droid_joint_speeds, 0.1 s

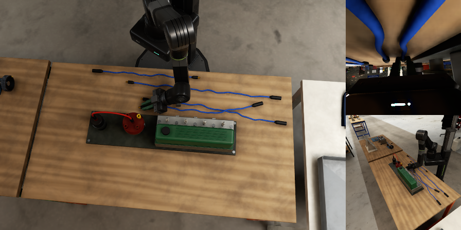R joints -54 59 110 -70 59 -14, 448 194 16, 54 -62 -56, 75 66 0, 15. Torso joints 466. Base. Camera 759 653 1434, -24 -21 -95, -59 81 -4

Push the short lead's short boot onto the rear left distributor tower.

[0.04, -0.52, 0.15, 0.22, -0.12, -0.37, 1.00, 0.002, 0.000, 0.000, 0.00]
